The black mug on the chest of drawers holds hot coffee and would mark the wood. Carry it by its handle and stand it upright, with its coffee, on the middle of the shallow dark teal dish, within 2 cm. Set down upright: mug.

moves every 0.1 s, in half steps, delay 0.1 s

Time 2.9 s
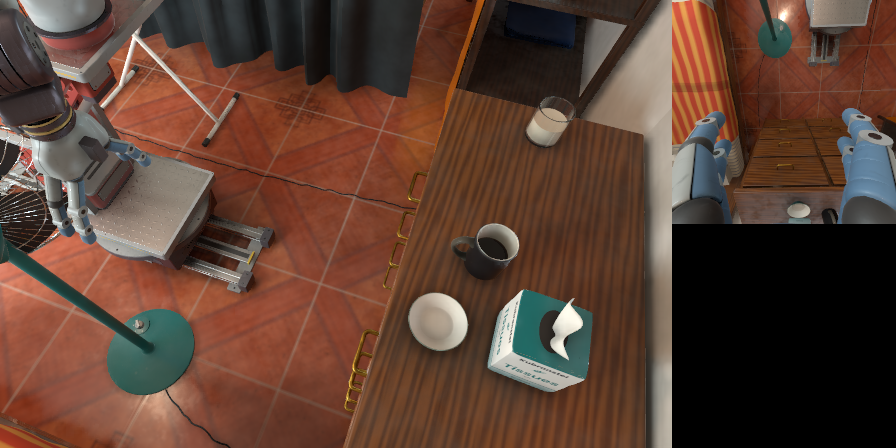C560 R411640341501600500534500594126t518426647i518574647m482574647r482426647e378525411

hold
R510500500504506499500t500504500i500496500m500496500r500504500
R526500499508516499500t500507500i500493500m500493500r500507500
R549500500513528496500t500510500i500491500m500491500r500509500
R567500500519538495500t500510500i500490500m500490500r500510500
R581502500523546494500t500508500i500490500m500490500r500510500
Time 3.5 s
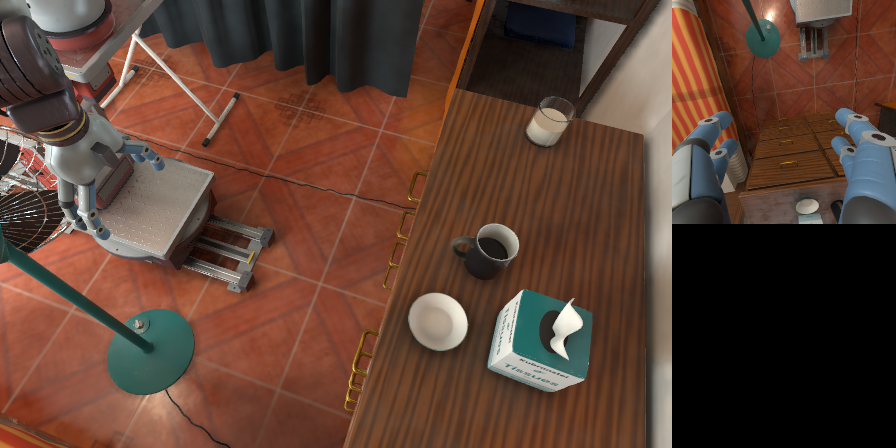C560 R421640341504600509551490585109t518437647i518563647m482563647r482437647e382529407

R589504501525552492500t500506500i500490500m500490500r500510500
R594504502527554491500t500505500i500489500m500489500r500511500
R594504502529554491500t500506500i500489500m500489500r500511500
R594506502527554491500t500507500i500489500m500489500r500511500
R594506502527556491500t500507500i500489500m500489500r500511500
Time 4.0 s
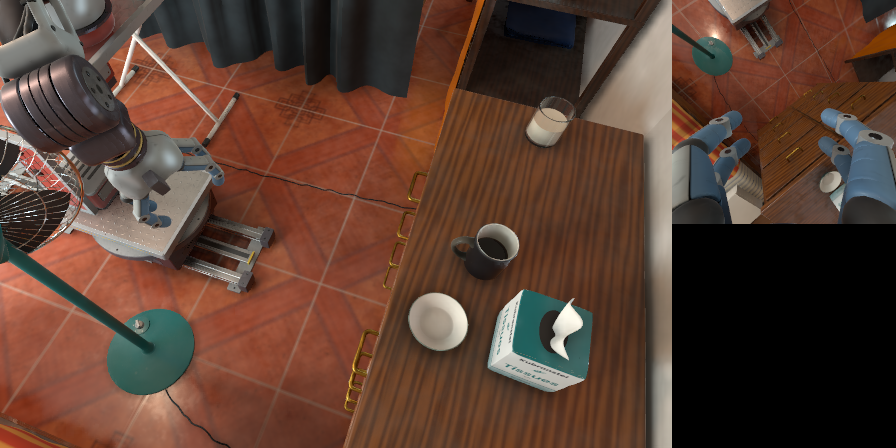C560 R446641342519594527583469547083t518448647i518547647m482547647r482453647e391541398

R594506502527556491500t500508500i500489500m500489500r500511500
R591508500527554491500t500508500i500490500m500490500r500510500
R592508502527554491500t500509500i500495500m500495500r500505500
R592508502527556491500t500508500i500496500m500496500r500504500
R592508504527556489500t500504500
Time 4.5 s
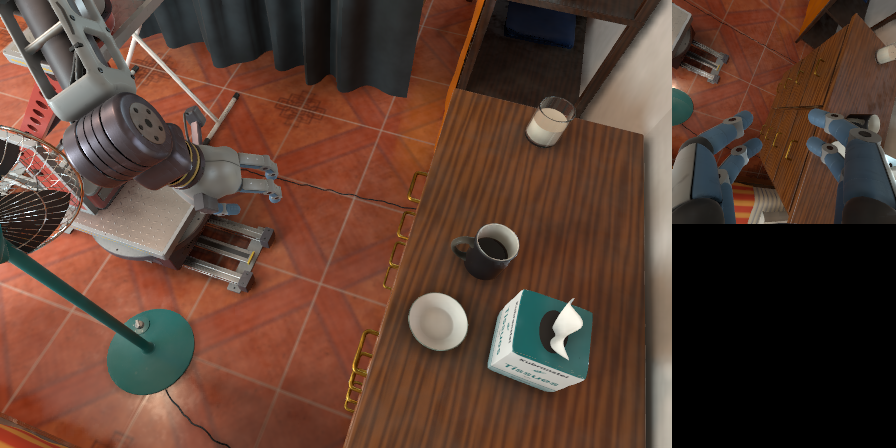C560 R471642343541584535591458493058t518461647i518535647m482535647r482465647e399551394

R592512504527554489500t500505500
R592512504527554491500t500502499i500497499m500497499r500503499
R592514502527556491500t500507499i500489498m500489498r500511498
R592514502527556491500t500502500i500500499m500500499r500500499
R592518502527556491500t500501500i500503500m500503500r500497500
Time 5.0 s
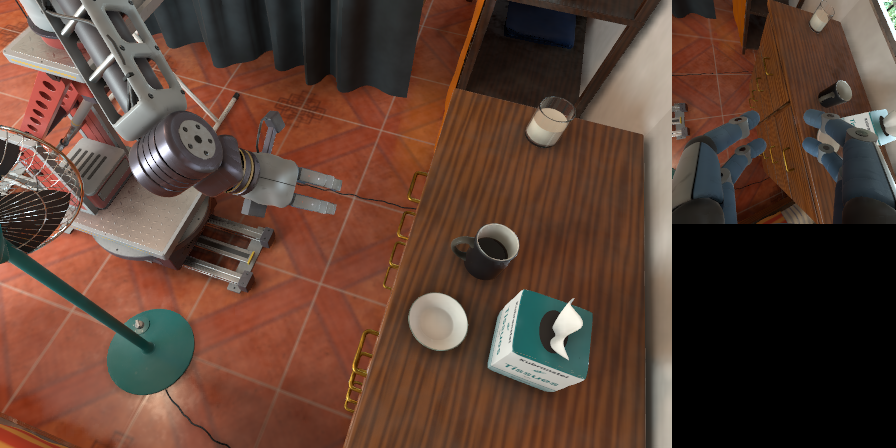C560 R496645344563572529571461441044t518468646i518528646m482528646r482472646e406557394

R592518504525556492500
R592520504525556492500
R592522502525556492500
R592524502525556492500
R590530503525556492500
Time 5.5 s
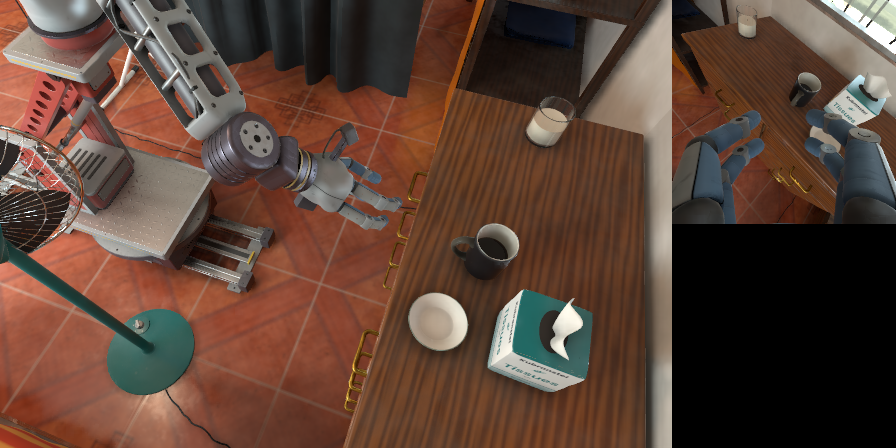C560 R521650344578562509530477407050t518467646i518533646m482533646r482467646e417563398

R587534501525556492500
R581540500525554492500
R575542499523550492500
R559542498517538495500
R542536497510524496500
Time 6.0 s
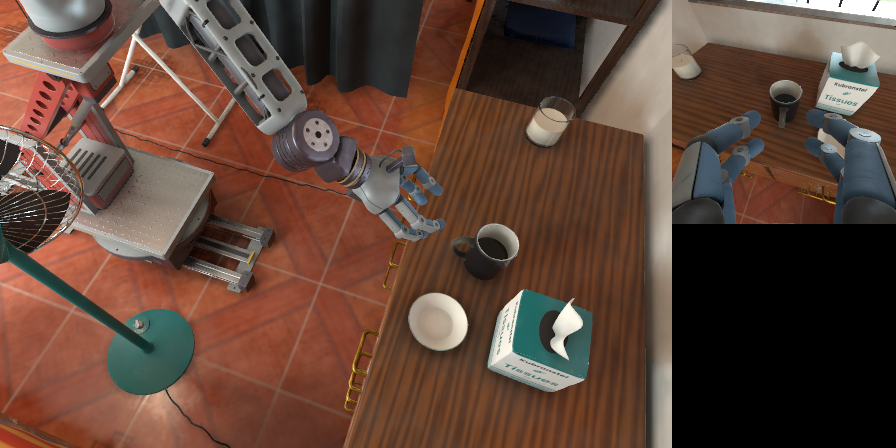C560 R541660344581557487486498401050t518467646i518533646m482533646r482467646e429574403

R524526496504512499500
R510512498500504500500
hold
hold
hold
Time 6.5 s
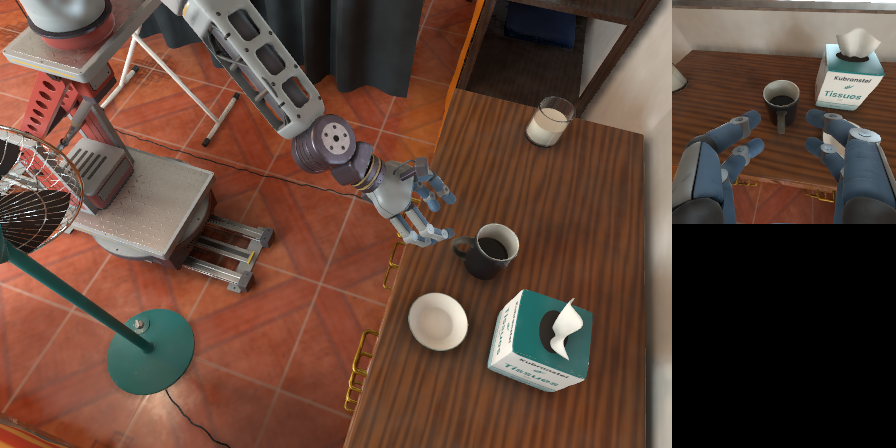C560 R544663343580557484481500402050t518467646i518533646m482533646r482467646e431578404

R504514501t500502500i500499500m500499500r500501500
R511530502500500498500t500505500i500496500m500496500r500504500
R521550502499502496500
R529558501t500505500i500496500m500496500r500504500
R536562500499502496500t500505500i500496500m500496500r500504500
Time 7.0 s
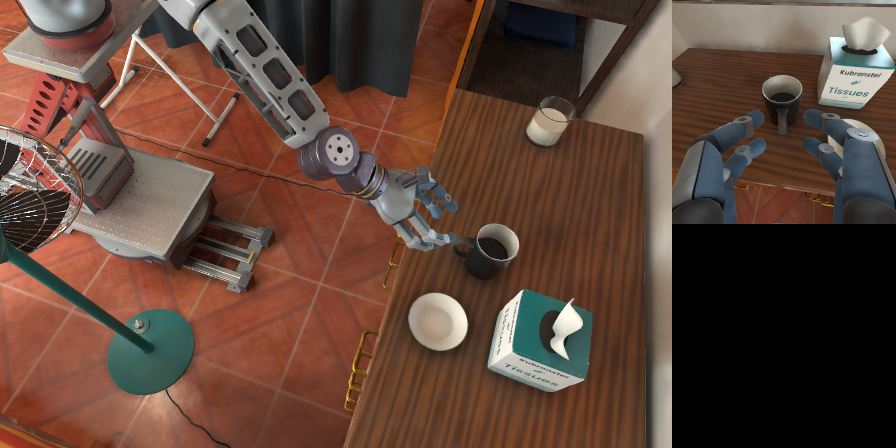C560 R548672344581556483480500402041t518472646i518529646m482529646r482471646e434587403

R538556495t500505500i500496500m500496500r500504500
R532544494i500496500m500496500r500504500
R526530496498500498500t500503499i500495499m500495499r500505499
R520520497t500510497i500485496m500485496r500515496
R514516498t500500501i500499501m500499501r500501501
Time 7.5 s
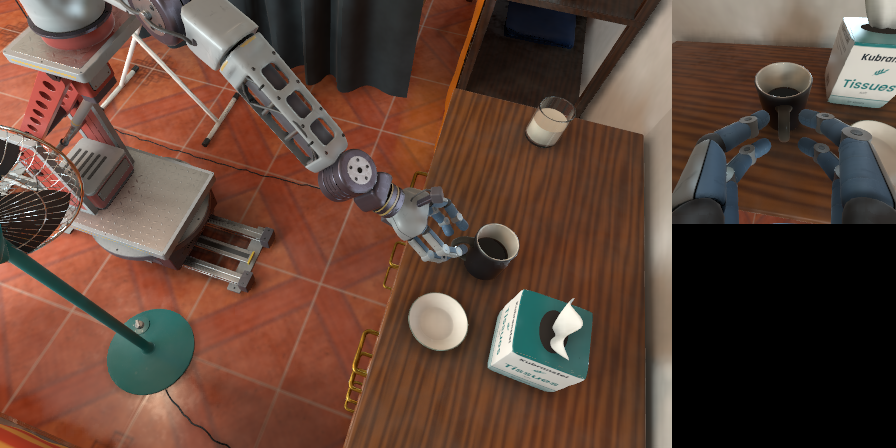C560 R555682343582554483479500402029t518478646i518523646m482523646r482477646e437602403

hold
R502502498
Rt500498500
hold
hold
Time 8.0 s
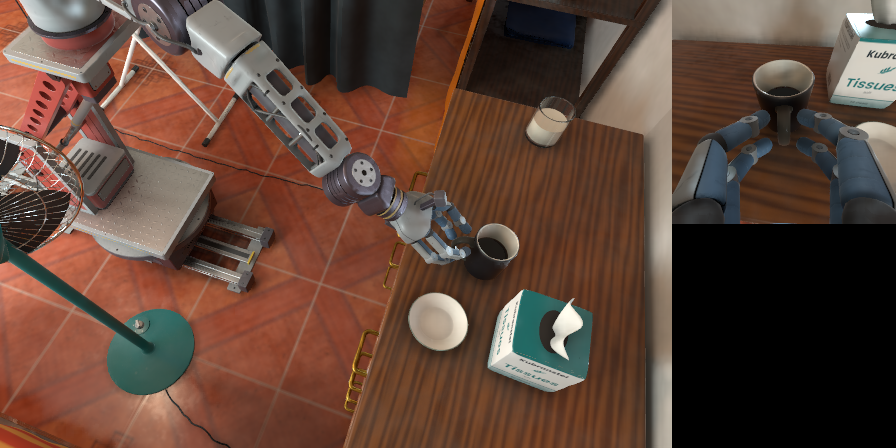C560 R557683342582554482479500402030t518477647i518523647m482523647r482477647e437607404

hold
R500500500t500502500i500498500m500498500r500502500
R500502500t500505500i500494500m500494500r500506500
hold
Rt500505500i500494500m500494500r500506500
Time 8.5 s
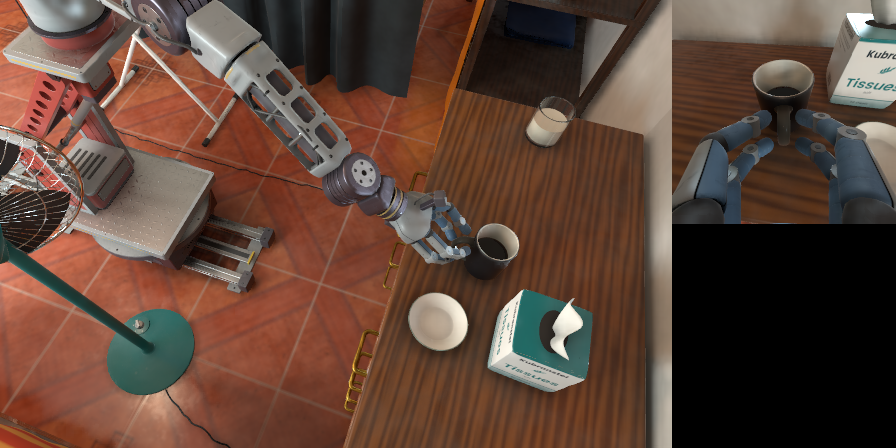C560 R557684342582554482479500402023t518480647i518520647m482520647r482480647e437607404

Rt500505500i500494500m500494500r500506500
Rt500505500i500494500m500494500r500506500
Rt500505500i500494500m500494500r500506500
Rt500505500i500499499m500494499r500501499
Rt500504498i500492496m500492496r500508496
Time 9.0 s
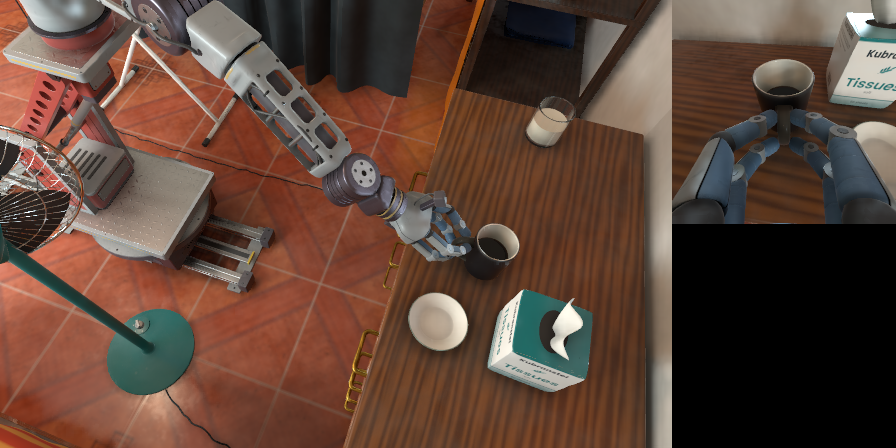C560 R557684342582554482479500402011t518487647i518514648m482513648r482486648e437607404

Rt500512494i500479490m500481490r500521490
Rt500520489i500469483m500471483r500530483
Rt500522488i500468482m500470482r500532482
Rt500519490i500473485m500477488r500524487
Rt500515493i500478489m500482492r500519491
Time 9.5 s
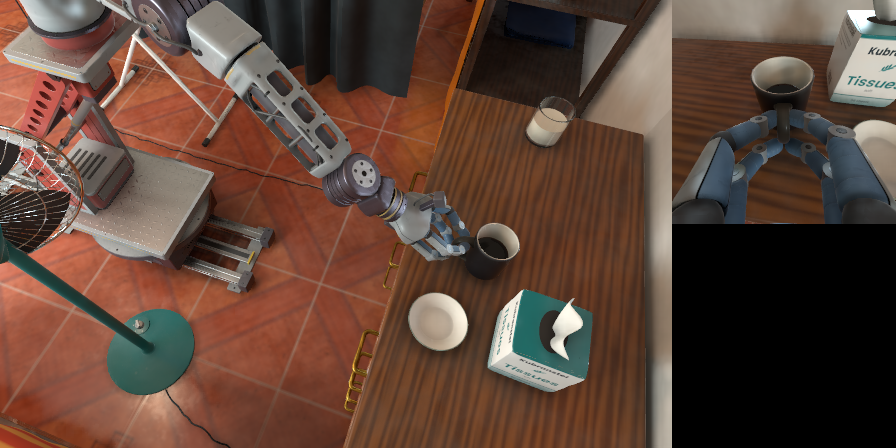C560 R557684342582555483479500402006t518488646i518511646m482509645r482491645e437607404

R502492500
R502486500
R502478500
R500472498
R500468498t500516492i500476488m500481491r500520491
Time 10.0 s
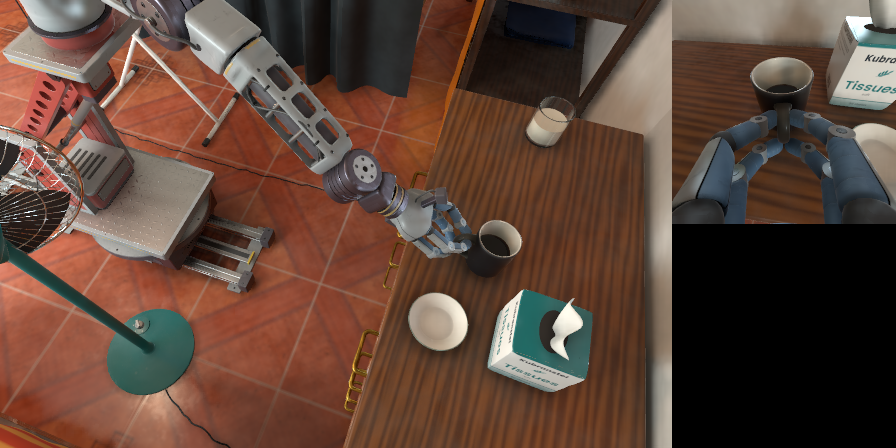C560 R557681343582555482479500402007t518488646i518511646m482508645r482490645e437604404

R500466498t500518490i500473485m500478488r500523488
R502472500t500521489i500470483m500475486r500526486
R502480500t500521488i500469481m500474485r500527484
R502488500i500470482r500527485
hold
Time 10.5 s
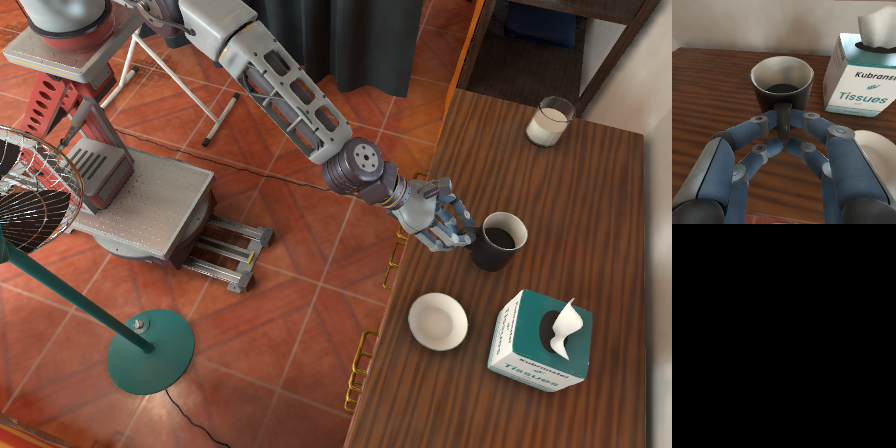C560 R557675343582555482479499402006t518488646i518511646m482508645r482491645e437599404

R502498498499500496500
hold
hold
R495492493
R487488486
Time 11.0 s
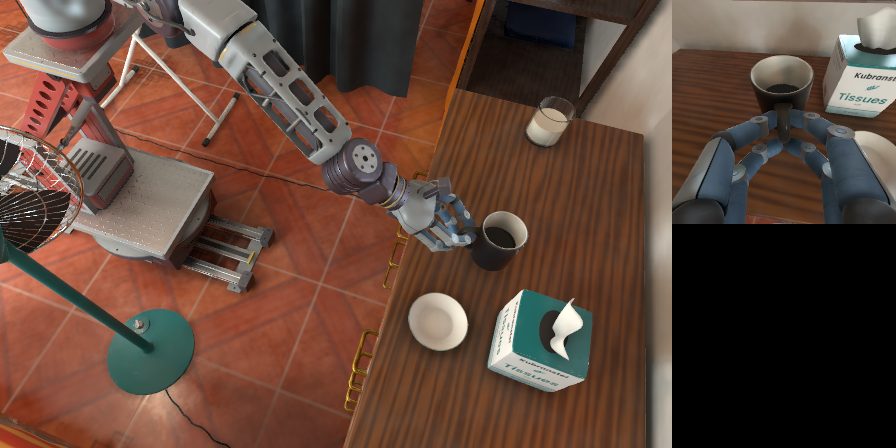C560 R557675342582554482479500402005t518489645i518511646m482509645r482491645e437599404

R479480473
R471478464500500500500
R459476450500500502500
R451480440500500502500
R444486433500500502500
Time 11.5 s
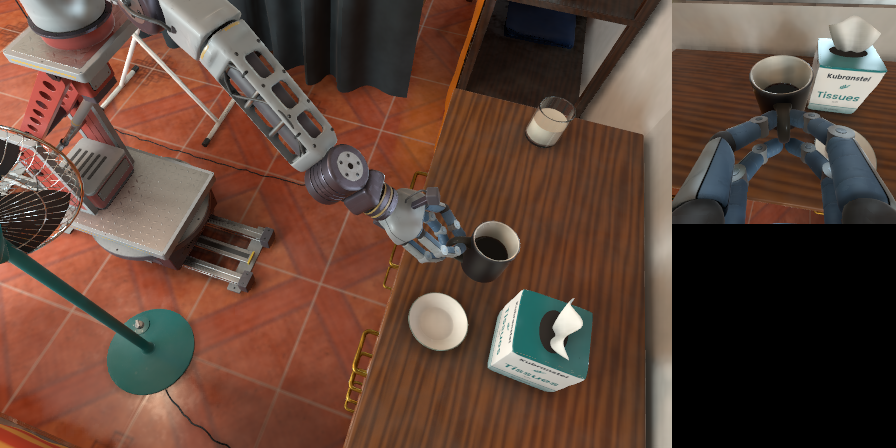C560 R547670331581556482479499402005t518489645i518510646m482509645r482491645e432595398

R441494431
R441506431
R444514437
R455520449
R464520460
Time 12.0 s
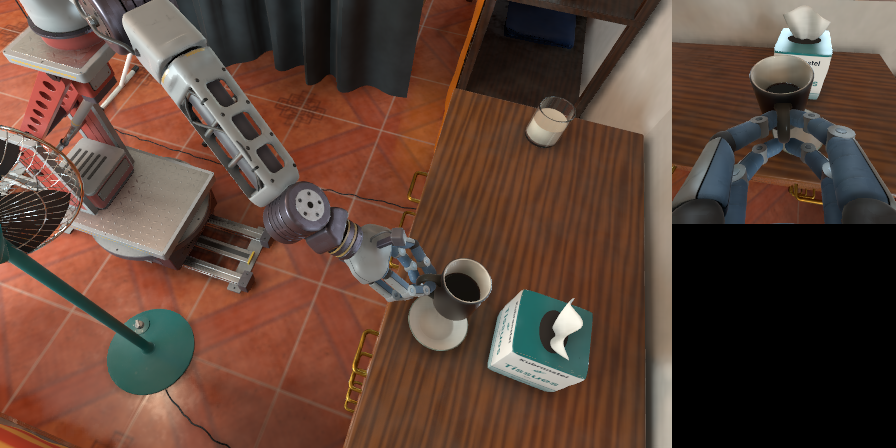C560 R532672315580557482479499402005t518489645i518510646m482508645r482491645e424598390

R477518472
R482512481t501521489i500469482m500474486
R492506491
hold
hold
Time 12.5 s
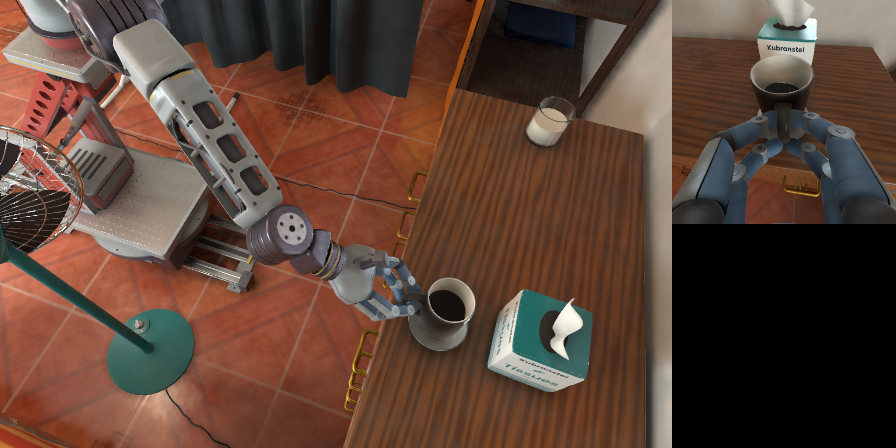C560 R529675311581557483479499402005t518489645i518510646m482508645r482491645e421602387

hold
hold
hold
R500504498500500500500
R500512498
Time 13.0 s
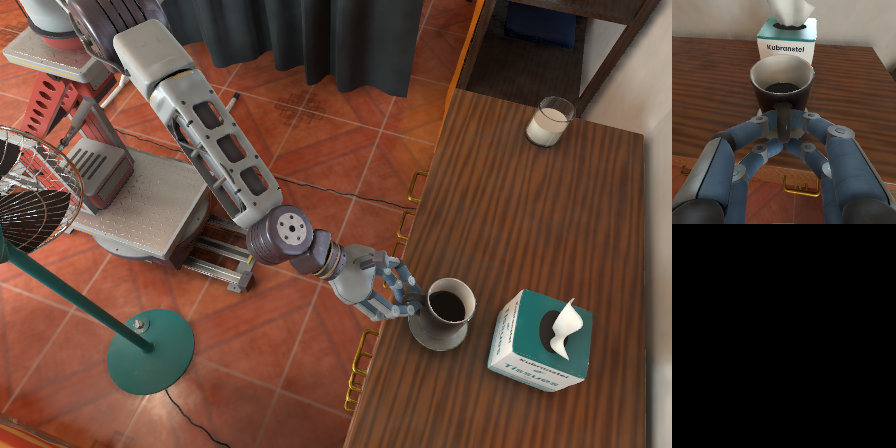C560 R529676311580557482479499402005t518489645i518510646m482509645r482491645e421603387

R502520498500500500500
R502522498498500500500
R502518498
R500514500
R500508498
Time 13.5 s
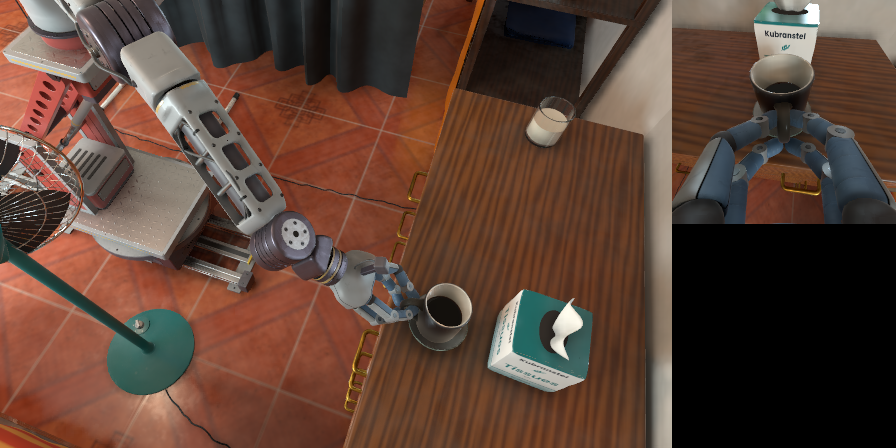C560 R529681310579558482479498402004t518489645i518510646m482509645r482491645e422607387

R500504498
hold
R500500500
hold
hold
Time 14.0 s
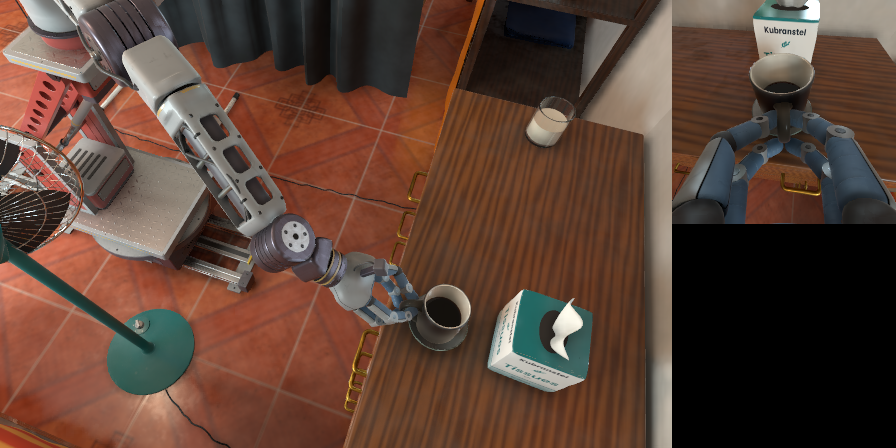C560 R529682310580558482479498402003t518490645i518510646m482509645r482491645e422609387

R502500500500500502500t500516492i500477487m500480490r500520490
Rt500505497i500491496m500493497r500507497
Rt500499500i500501500m500501500r500499500
R500498498500500498500
Rt500499500r500499500
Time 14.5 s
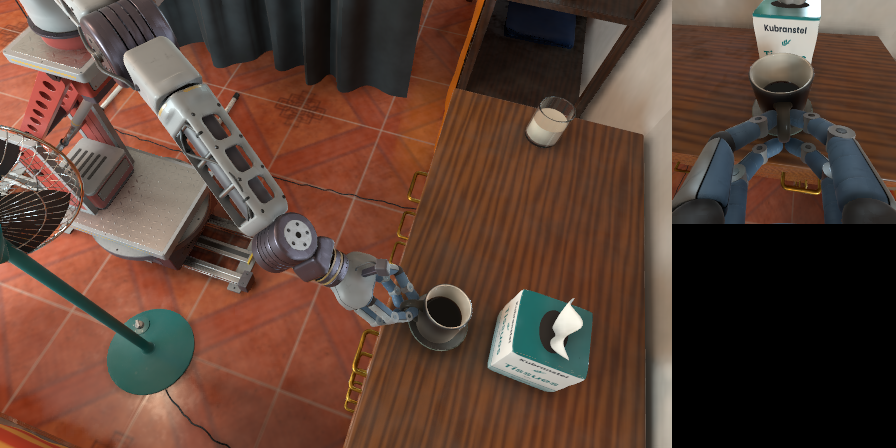C560 R529682310579559482479498402008t518488646i518512647m482510645r482490645e422609387

Ri500500499m500501500r500499500
R500500500t500498499i500502499m500504500r500496500
Rt500493500i500508500m500510501r500491501
Rt500490500i500511500m500511501r500488501
Rt500493501i500508500r500492501
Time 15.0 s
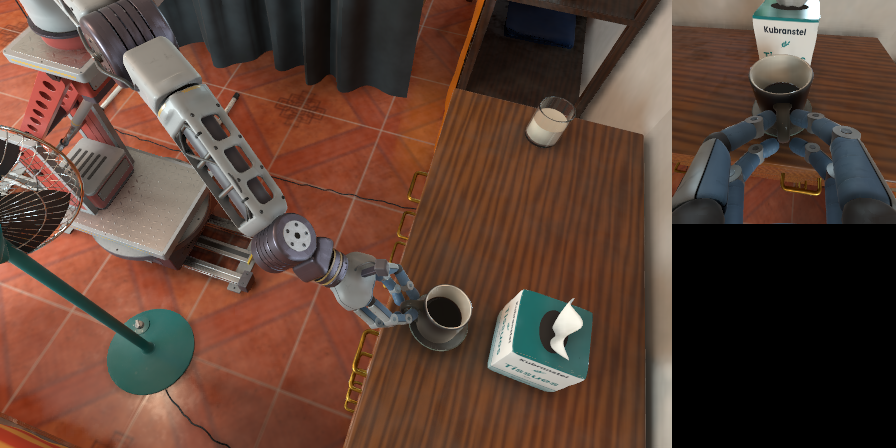C560 R529682310579558482479498402022t518480646i518519646m482518646r482482646e422609387

Rt500498501i500503500
Rm500501500
R498500500t500498500i500503500m500504500r500497500
R490494502t500494500i500506500m500507500r500493500
R482484503t500491500i500509500m500510500r500491500
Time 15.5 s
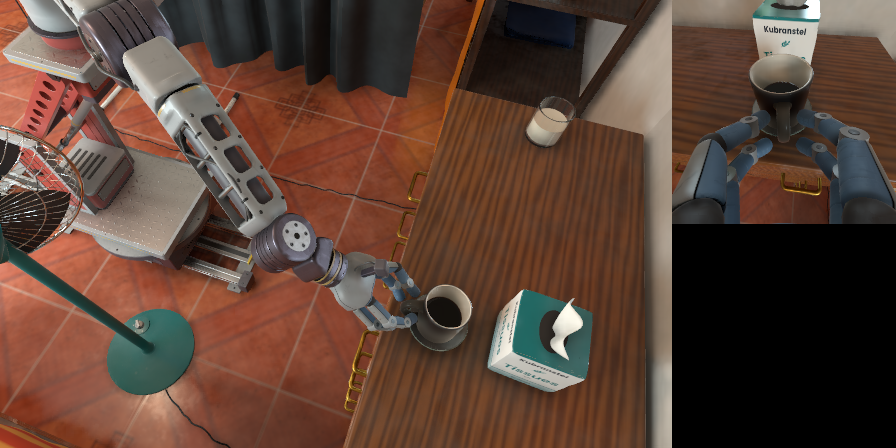C560 R528682310579558482479499402033t518475646i518524646m482524646r482476646e422608387

R469472507t500489500i500511500m500511500r500489500
R459464511i500509500
R451450513m500505500r500495500
R451444513
R455442512
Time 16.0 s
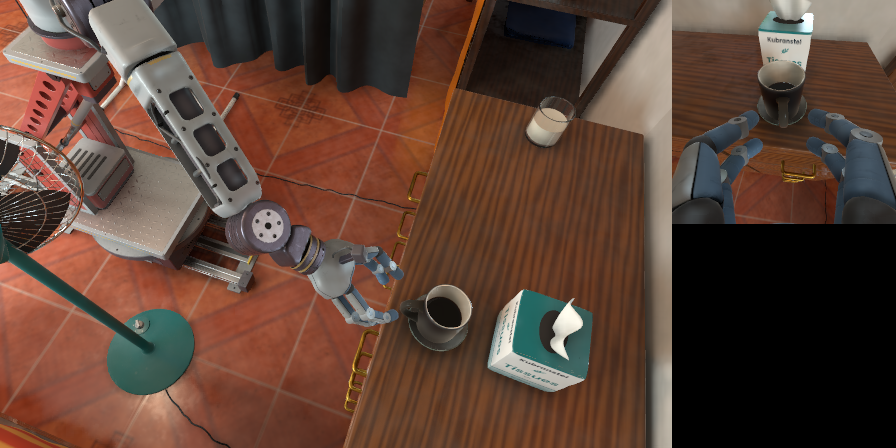C560 R518671313579558482479498402055t518464646i518536646m482535646r482465646e417586387

R461446509r500499500
R469456507
R479468506
R490484504
hold
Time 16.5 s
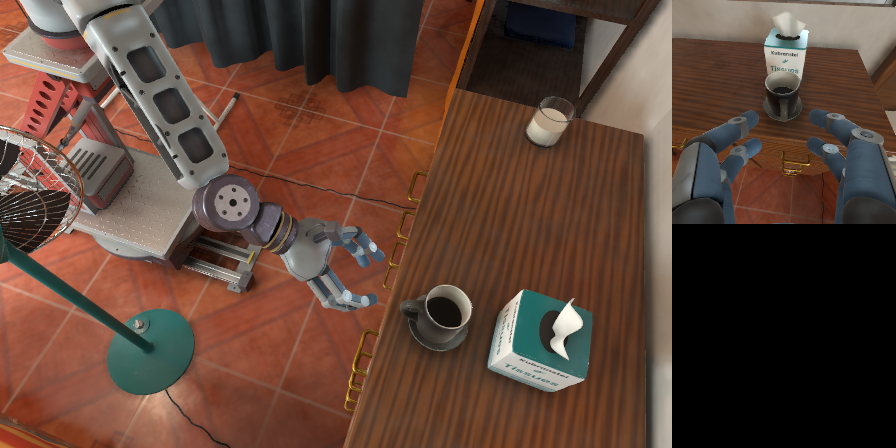C560 R511661314579558482479498402055t518464646i518536646m482536646r482464646e413573389

hold
hold
hold
hold
hold
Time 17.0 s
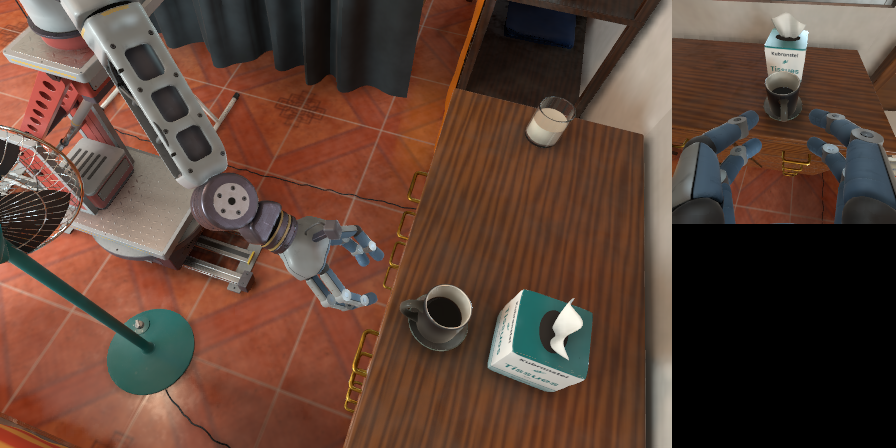C560 R511661314579558482479498402055t518464646i518536646m482536646r482464646e413573389

hold
hold
hold
hold
hold
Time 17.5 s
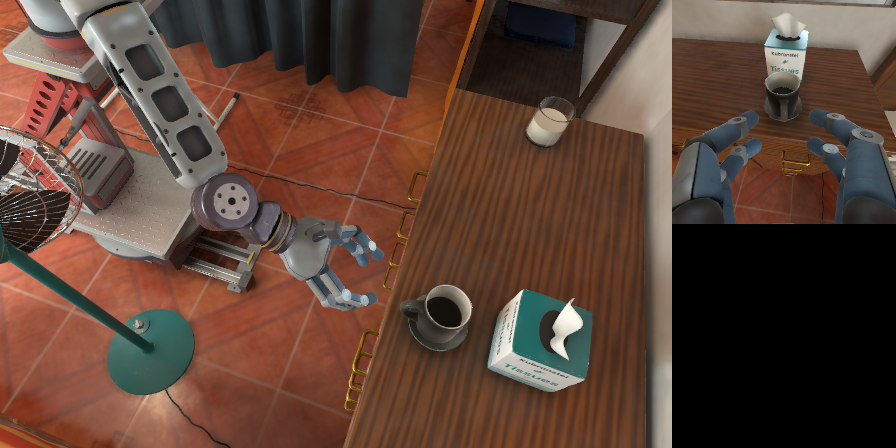C560 R511661314579558482479498402055t518464646i518536646m482536646r482464646e413573389

hold
hold
hold
hold
hold
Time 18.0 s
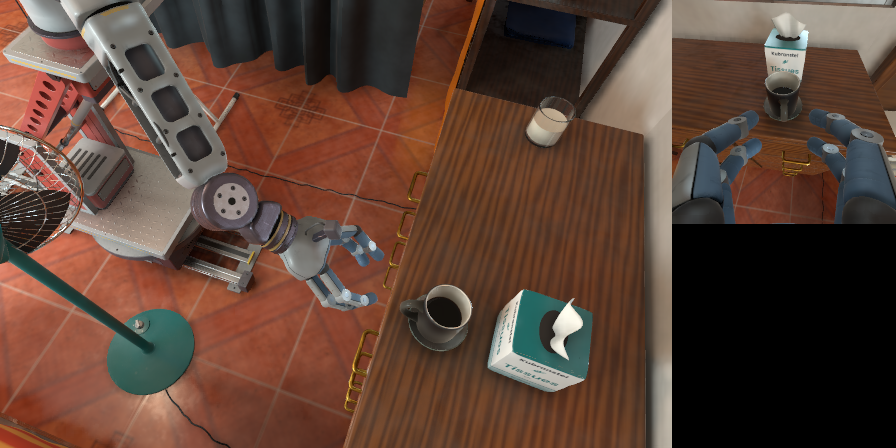C560 R511661314579558482479498402055t518464646i518536646m482536646r482464646e413573389

done
